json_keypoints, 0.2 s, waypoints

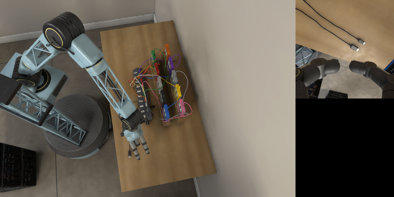R -11 -637 178, -14 4 -99, -56 -83 5, 16, tips 0 -21 158, 30 125 157, 0 18 160, -30 125 157. Base. Camera -185 -818 1420, 32 14 -94, 39 -92 0
{"arm": {"points": [5.8, -641.2, 296.7, -1.3, -621.7, 177.2, -21.4, -651.7, 178.9], "thumb": [0.0, -21.0, 157.5], "index": [30.3, 124.6, 156.9], "middle": [0.0, 18.5, 160.0], "ring": [-30.3, 124.5, 156.8]}, "base": [0.0, 0.0, 0.000]}

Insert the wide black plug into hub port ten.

{"arm": {"points": [-22.8, -632.4, 261.4, -38.4, -621.0, 141.6, -38.3, -657.2, 143.6], "thumb": [0.0, -20.9, 157.6], "middle": [0.0, 18.3, 160.7]}, "base": [0.3, 0.0, 0.000]}
